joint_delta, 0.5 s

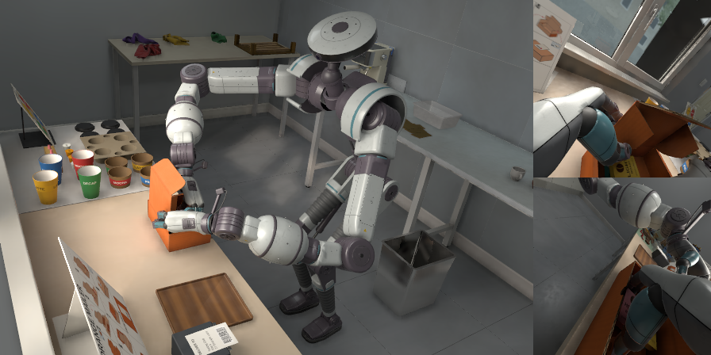R joints 113 41 -104 104 -92 33 145, 700 -9 771, 24 2 -97, 0 100 2, 116, tips 22 -10 152, 30 124 155, 5 128 154. L joints 56 28 -20 98 73 -50 38, 797 66 879, -4 -91 -42, -100 4 0, 31, tips 20 -29 153, 29 -77 154, 6 -84 154. Torso joints 386. Base. Camera 1297 1310 1784, -50 -72 -48, -85 52 11

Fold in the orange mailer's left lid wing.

R499495493495489505505485t501504501i502486503m500500500 L501498498499497501503469t504471492i500517494m500509497 B500500500
